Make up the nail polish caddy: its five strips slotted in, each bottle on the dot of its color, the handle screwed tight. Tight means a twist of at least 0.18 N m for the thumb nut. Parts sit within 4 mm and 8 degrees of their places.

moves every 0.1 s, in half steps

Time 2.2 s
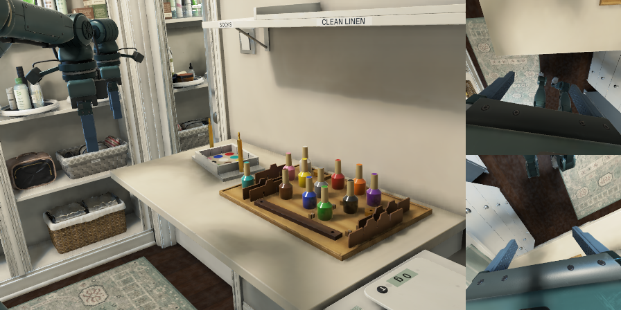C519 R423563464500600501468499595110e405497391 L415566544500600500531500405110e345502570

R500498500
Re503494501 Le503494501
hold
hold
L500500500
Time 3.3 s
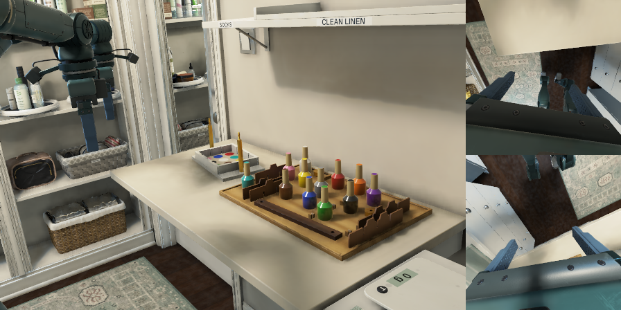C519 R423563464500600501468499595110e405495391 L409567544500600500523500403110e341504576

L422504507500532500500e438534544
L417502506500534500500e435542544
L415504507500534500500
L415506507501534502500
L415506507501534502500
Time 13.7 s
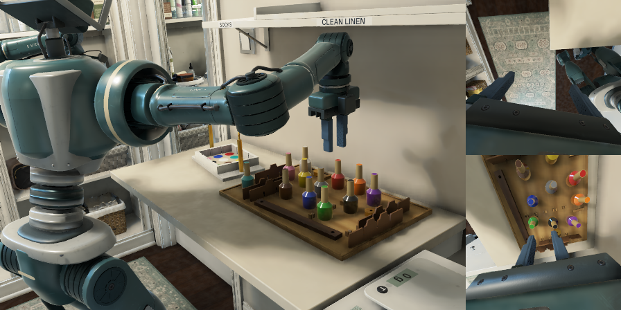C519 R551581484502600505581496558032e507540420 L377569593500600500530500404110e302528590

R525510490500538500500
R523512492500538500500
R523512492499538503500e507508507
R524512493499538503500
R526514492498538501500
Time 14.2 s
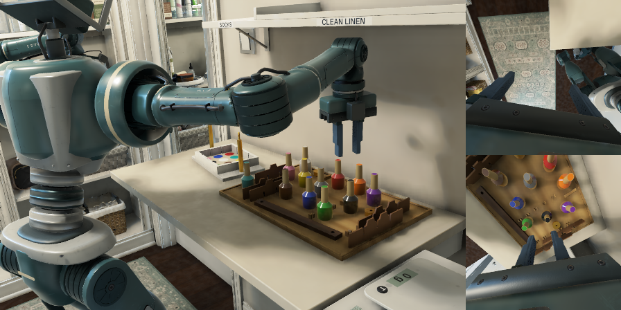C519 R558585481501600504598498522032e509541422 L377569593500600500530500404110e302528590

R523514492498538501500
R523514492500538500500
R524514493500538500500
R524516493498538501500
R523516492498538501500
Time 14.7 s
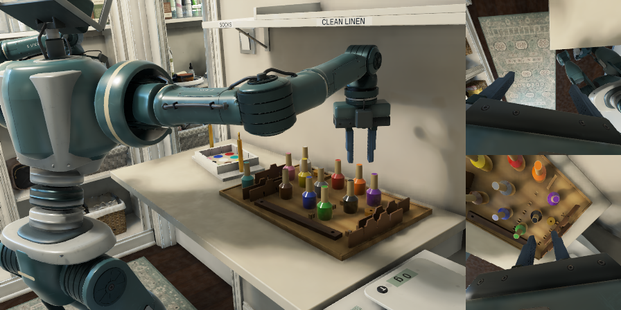C519 R564589479501600502599499486032e511542424 L377569593500600500530500404110e302528590

R525516490500538500500
R523516492500538500500
R523516492498540501500
R523518492498540501500
R524518493498538501500
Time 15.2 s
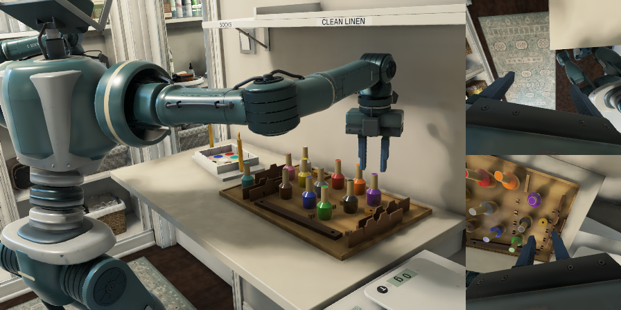C519 R570593477500600502589500454032e513543427 L377569593500600500530500404110e302528590

R524520493500538500500
R525520490499538498500
R523522492497538499500
R522524493498536501500
R522524493500534500500
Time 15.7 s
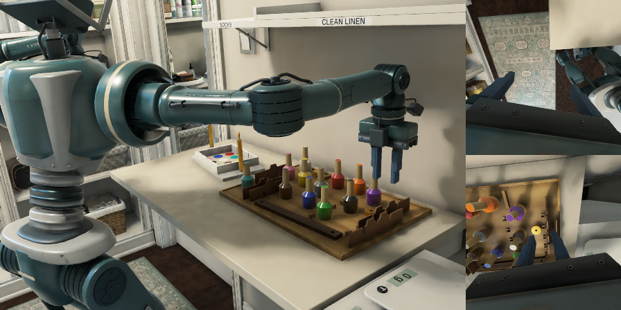C519 R577599475500600500565500424032e515544430 L377569593500600500530500404110e302528590

R515524494500526500500
R509520496499516498500
R506512498
R502504499500502500500
hold
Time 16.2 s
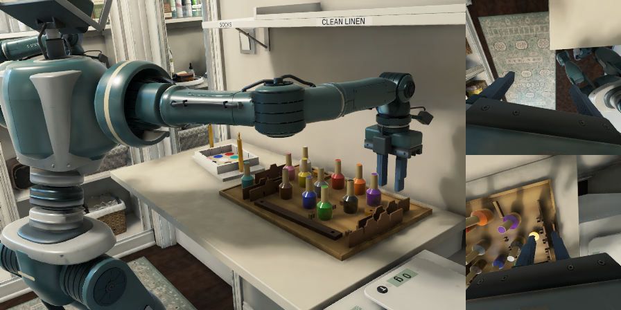C519 R579603474500600500557500418032e516545432 L377569593500600500530500404110e302528590

hold
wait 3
R503508501500500500478
R503516501
R503520501500502500500
R503520501
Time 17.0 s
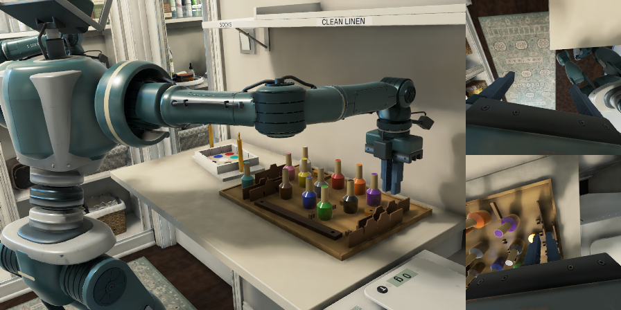C519 R579606474500600500556500417009e516545432 L377569593500600500530500404110e302528590

R503524501500502500500
R501528502
R500528500
R500528500
R500524500
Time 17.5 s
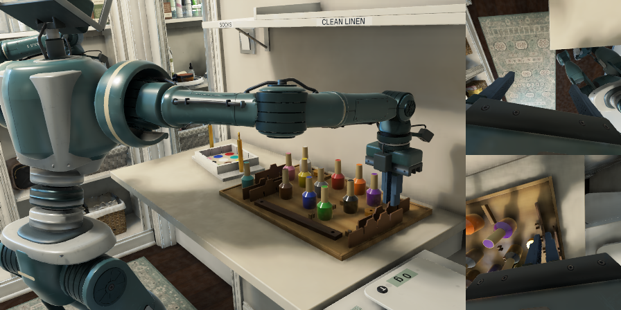C519 R580614474500600500556500417009e517546433 L377569593500600500530500404110e302528590

R500522500
hold
R500504500
R500500500
R500500500500500500491
hold
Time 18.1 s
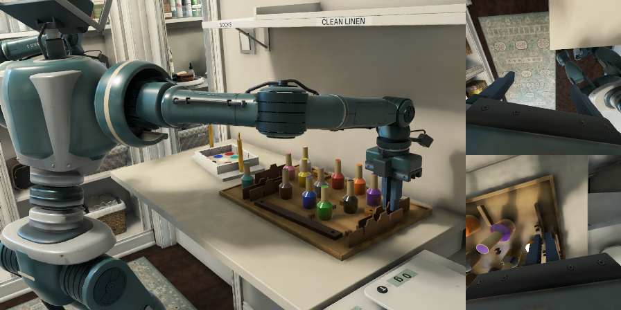C519 R579616474500600500556500417005e517547434 L377569593500600500530500404110e302528590

hold
hold
R500490500
R500474500
R500456500
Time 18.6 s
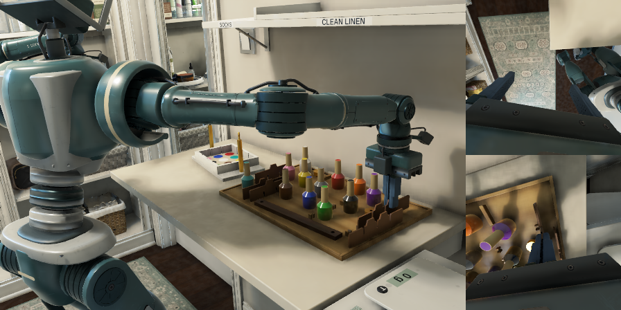C519 R580613474500600500556500417002e517546433 L377569593500600500530500404110e302528590

R500444500
R498440504
R493442507500498500500
R479448522500492500500
R456454542500484500500
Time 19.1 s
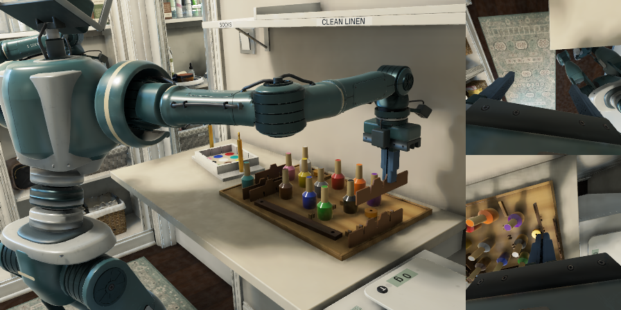C519 R577598476500600500558500418002e516545432 L377569593500600500530500404110e302528590

R437460557500478500500
R426466562500474500500
R417474563499472503500
R413480564499472503500
R413486564501472502500
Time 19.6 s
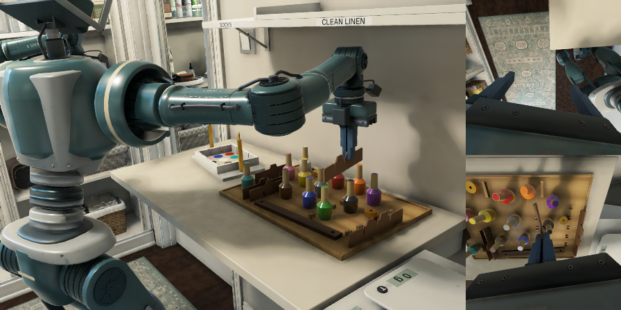C519 R558590492500600500575500434002e515544430 L377569593500600500530500404110e302528590

R412488562501472502500
R409492562501472502500
R408492560501472502500
R409494559500472500500
R411496561500472500500e523516545
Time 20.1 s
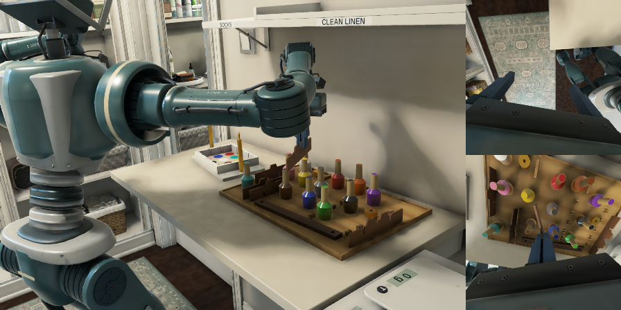C519 R536587507500600500589500454002e519546436 L377569593500600500530500404110e302528590

R411500561499472503500e527514554 Le502496499
R410500563499472503500e529514567
R413500564500472500500
R413504568500470500500
R417506570501470502500
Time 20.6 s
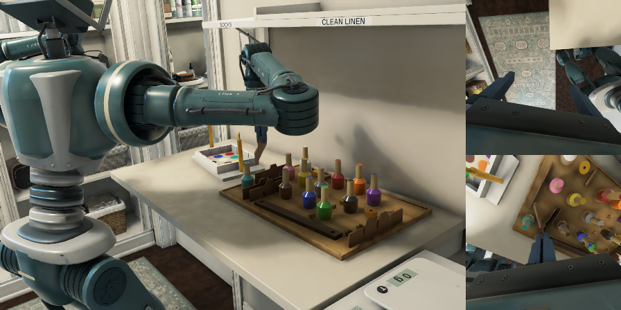C519 R510587526500600500598500481002e526551455 L377569593500600500530500404110e302527590

R421506575501472502500
R426508579500472500500e507512614
R431512583500472500500e501496608
R436514587501472502500e491490608
R441514591501472502500e484484605
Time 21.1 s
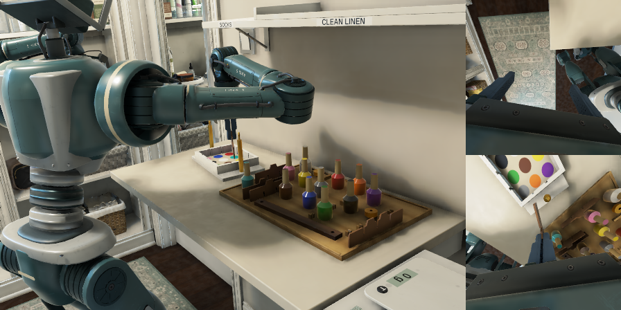C519 R492590545500600499600500505002e528553485 L377569593500600501530500404110e302527590

R450518594500472500500e476490603
R458520598502472499500e470500595
R466524600503474501500
R475528602501476502500
R482534599500478500500
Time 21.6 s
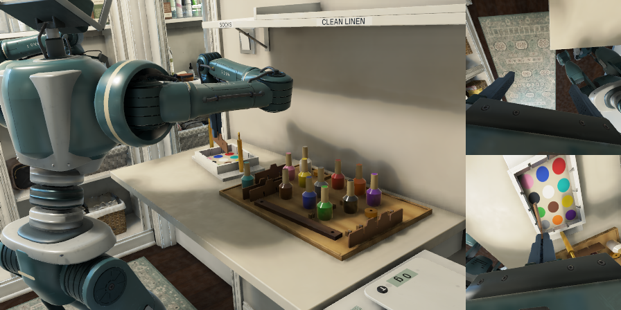C519 R479596574500600499595501532002e519552511 L377569593500600501530500404110e302527590

R491538593502480499500
R496540573503484501500
R501536545503490501500
R503526519
R503512505
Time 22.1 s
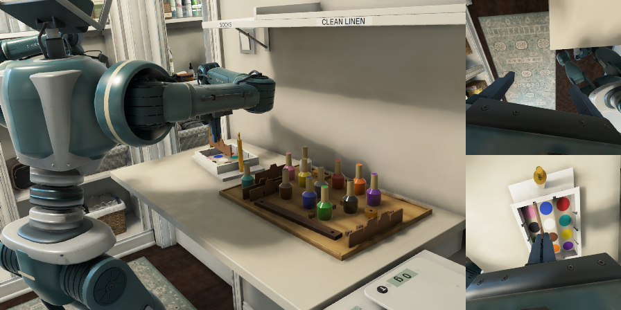C519 R478605590500600500590500543002e511556522 L377569593500600500530500404110e302527590

hold
hold
R500500500
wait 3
R499502498497498499500
R496504498494498499500
R494508499493500497500
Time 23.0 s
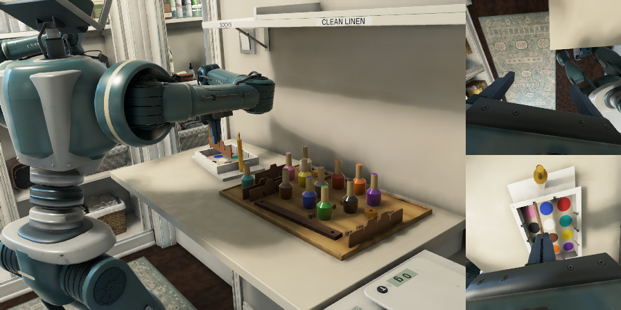C519 R478606590500600498590500544002e510556523 L377569593500600500530500404110e302527590

R494510499
R499510498497500499500
R500510500
R499510503
R498510504
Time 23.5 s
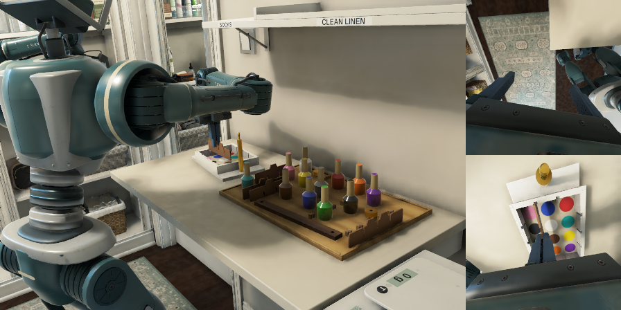C519 R477608590501600496590501544002e509557524 L377569593500600500530500404110e302527590

R499510503
R498510501
R500510500507500503500
R501508497511500505500
R502508499
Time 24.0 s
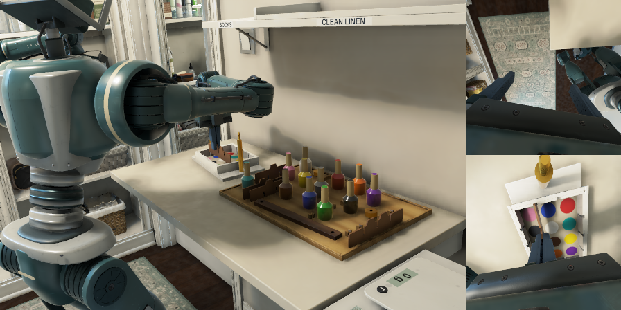C519 R477611590499600500590501544002e511559522 L377569593500600500530500404110e302527590

R500510500
R500512500
R500512500
R500510500
R500512500
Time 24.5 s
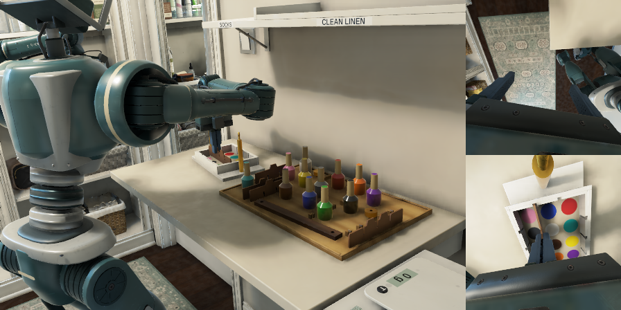C519 R477614590499600500590501544002e511560522 L377569593500600500530500404110e302527590

R500512500
R500510500
R500508500
hold
R500500500
hold
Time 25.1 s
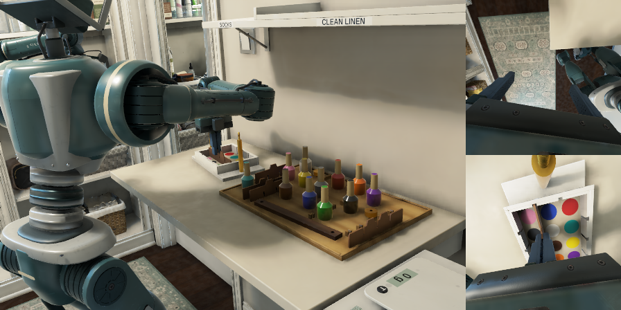C519 R477615590499600500590501544002e510560522 L377569593500600500530500404110e302527590

hold
hold
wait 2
R500500500500500500516
hold
hold
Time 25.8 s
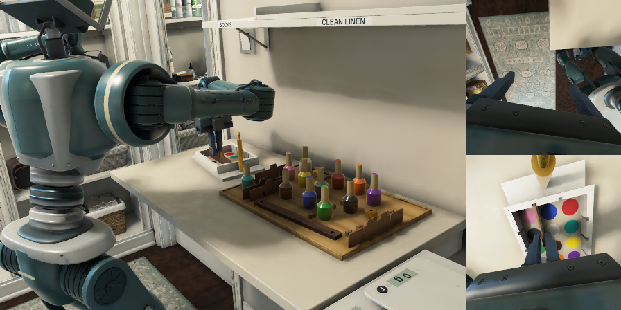C519 R477615590499600500590501544015e510560522 L377569593500600500530500404110e302527590

hold
R499496498
R499480498
R502464499
R508458497501502502500
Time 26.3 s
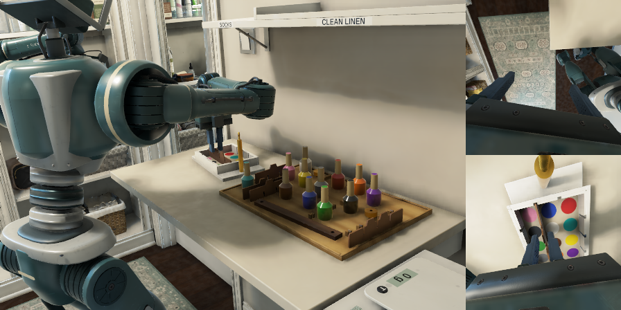C519 R477611590499600500590501544018e511559522 L377569593500600500530500404110e302527590

R520462491501506502514
R546470479500512500500
R566476465500516500500
R581482452500522500500
R587484443500526500500
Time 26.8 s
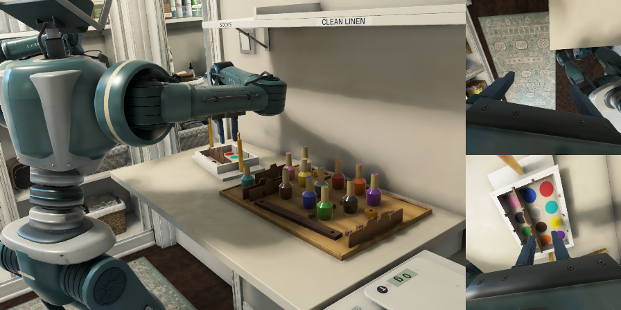C519 R488603584499600501594501535032e518555512 L377569593500600500530500404110e302527590

R586486437497526499500
R581488431497526499500
R578490426500528500500
R575492422500528500500
R570492421500528500500
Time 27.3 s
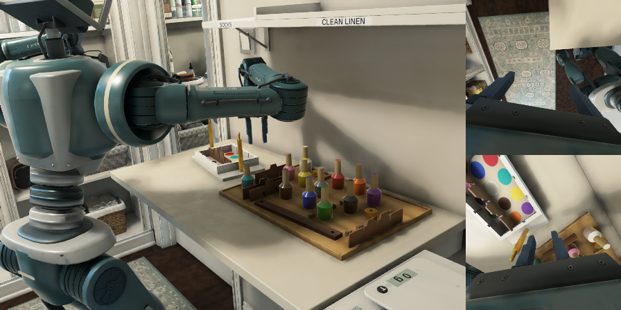C519 R512600564499600501600501508032e527554489 L377569593500600500530500404110e302527590

R565492417497528499500
R562494413497528499500
R559496409500526500500
R558496408500526500500
R554496408498528501500
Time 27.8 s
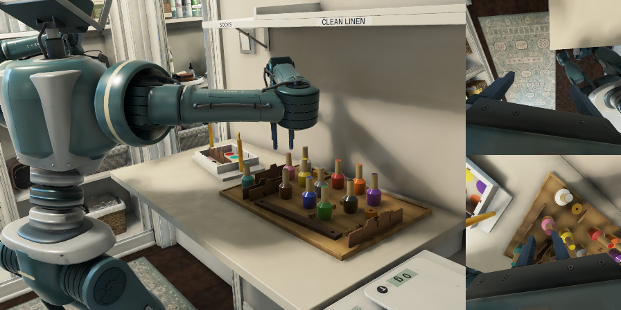C519 R529598540499600501598501482032e528552464 L377569593500600500530500404110e302527590

R551496408498528501500
R550498406500528500500
R549498404499528498500
R548500403499528498500
R546500404498526501500
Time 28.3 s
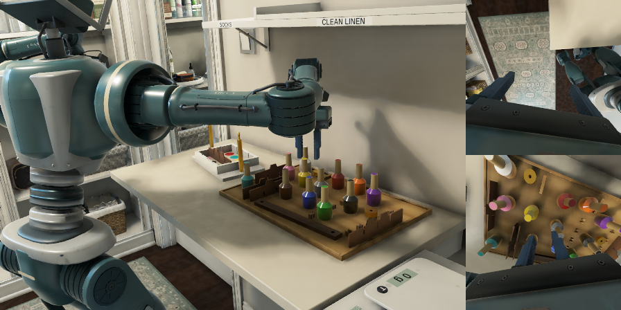C519 R542598514500600501590500457032e521548441 L377569593500600500530500404110e302527590

R546500404500526500500
R546502404500528500500
R546504404500528500500
R549504404498528501500e469492454
R549504404497528499500
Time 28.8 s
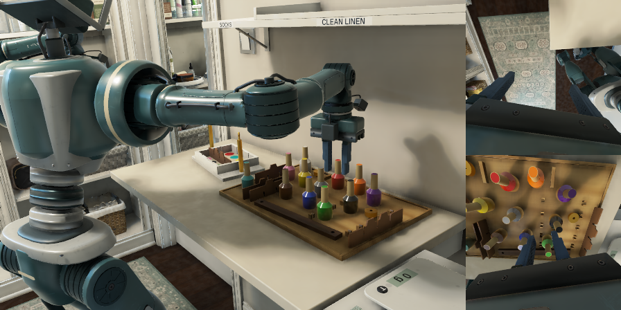C519 R554598488499600501576501435032e512544426 L377569593500600500530500404110e302527590

R550506406499526498500
R551510408499526498500
R551514415500526500500
R544516426500522500500
R533516449499516498500
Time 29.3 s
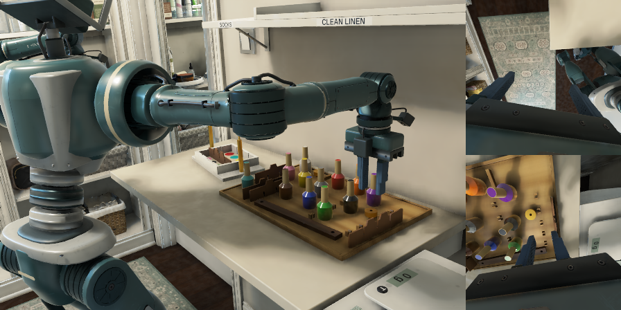C519 R567601465499600501559501419032e507542420 L377569593500600500530500404110e302527590

R521514471499510498500
R508510487
hold
hold
hold
hold
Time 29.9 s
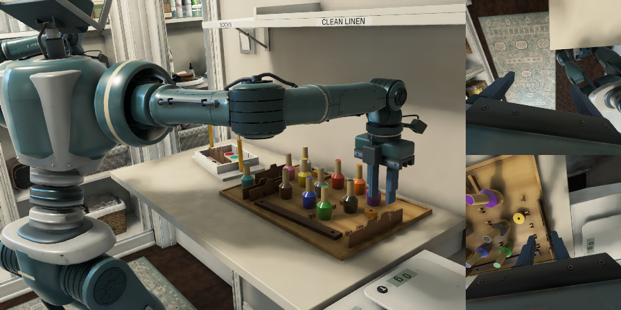C519 R570603461500600500556500417032e507542420 L377569593500600500530500404110e302527590

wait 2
R503508501500498500488
R506516501
R504520499
R504520499500498500500
R503522501
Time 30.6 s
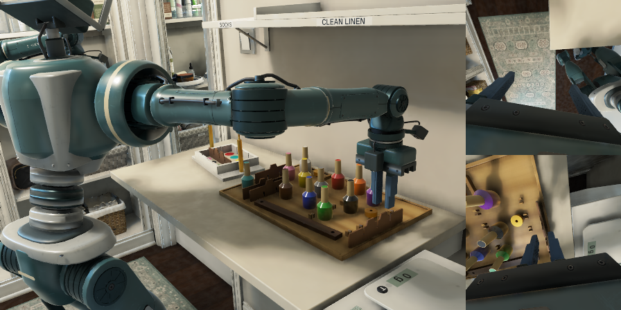C519 R571607461500600500557500418020e508542421 L377569593500600500530500404110e302527590

R501524502
R500526500
R499528498
R500526500
R500520500
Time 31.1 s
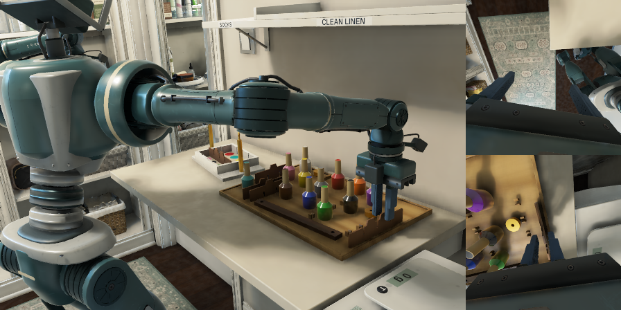C519 R571614461500600500557500418020e508542422 L377569593500600500530500404110e302527590

R502512499
hold
R500500500
R498500501500500500480
R500500500
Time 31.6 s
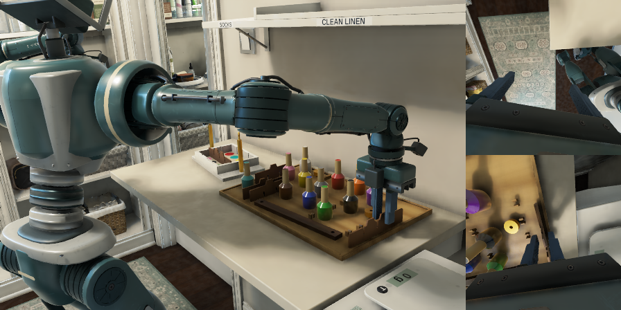C519 R571616461500600500557500418020e509543422 L377569593500600500530500404110e302527590

hold
hold
hold
hold
R500496500
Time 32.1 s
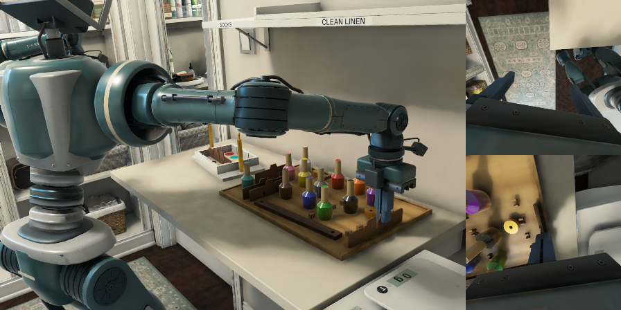C519 R571616461500600500557500418002e509543422 L377569593500600500530500404110e302527590

R498482501e497504495
R498464504e496508493
R491446516500496500500e493502493
R481434530500490500500
R468434553498484501500
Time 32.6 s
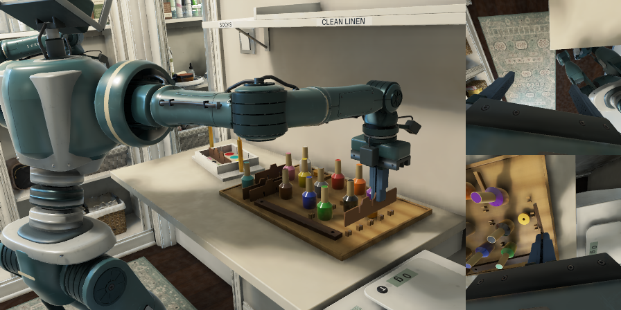C519 R568603465500600500561500421002e507543421 L377569593500600500530500404110e302527590

R459440571501480502500
R455450584501476502500
R453456587500474500500
R452462590500474500500
R451468591501474502500
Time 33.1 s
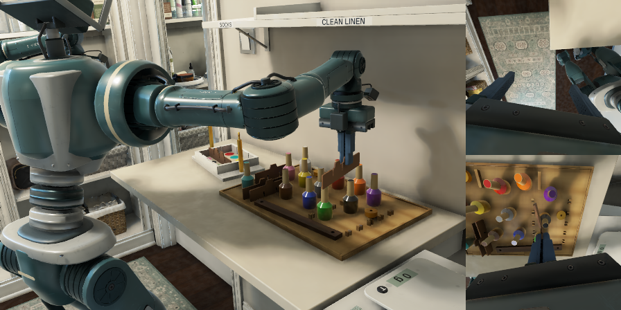C519 R556590488500600500577500436002e512544426 L377569593500600500530500404110e302527590

R450474594501472502500
R451478596500472500500
R453482595500472500500
R451484596501472502500
R451486596501474502500e535508573
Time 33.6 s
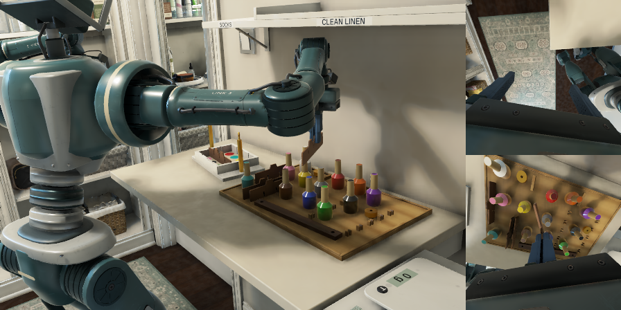C519 R543585514499600501591501459002e521547441 L377569593500600501530500404110e302527590

R451488596500474500500e532506582
R450492597500472500500e528502587
R450494597500472500500
R448496595501472502500
R447500594501472502500
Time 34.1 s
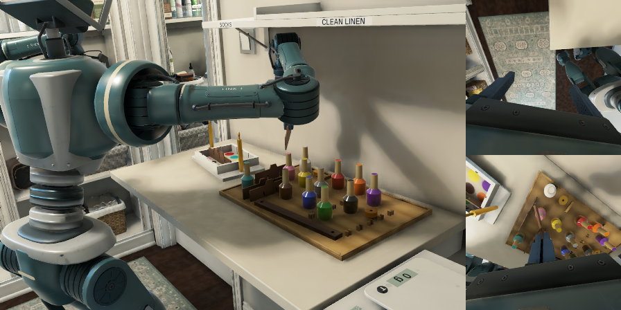C519 R529583539499600500599501483002e528548464 L377569593500600500530500404110e302527590

R446502595502472499500
R443504594502472499500
R441508591500472500500
R440512589500472500500
R438514587503472501500
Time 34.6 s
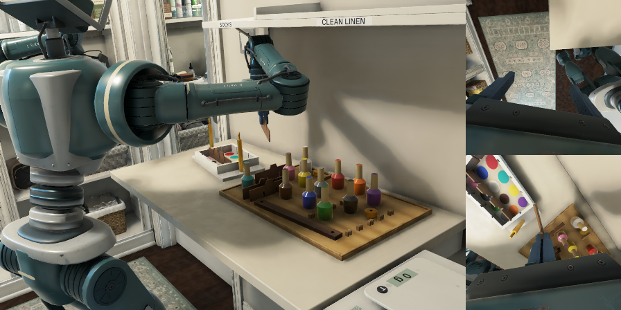C519 R514585564499600500600501509002e527550490 L377569593500600501530500404110e302527590

R435516585503472501500
R432522582502474499500
R433528579500474500500
R431536576500474500500
R432544570503476501500
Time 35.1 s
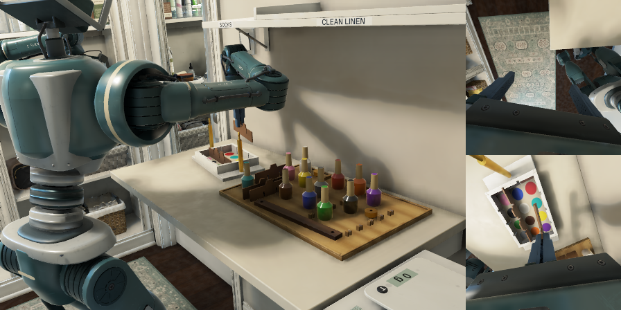C519 R495593586499600500594501533002e518552513 L377569593500600501530500404110e302527590

R440554558503478501500
R453556544502484499500
R469550526500490500500
R485538513
R495520503
